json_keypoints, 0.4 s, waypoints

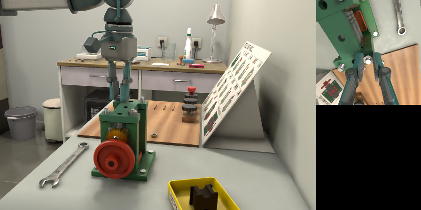R 750 97 162, 0 0 -100, -95 32 0, 16. Base. Camera 931 -569 336, -13 95 -28, 99 14 3
{"arm": {"points": [750.1, 97.6, 282.0, 767.3, 91.5, 162.1, 732.9, 103.0, 162.0]}, "base": [0.0, 0.0, 0.000]}

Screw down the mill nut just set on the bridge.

{"arm": {"points": [750.1, 97.6, 282.1, 759.2, 92.7, 162.1, 741.0, 101.7, 162.0]}, "base": [-0.2, 0.0, 0.000]}
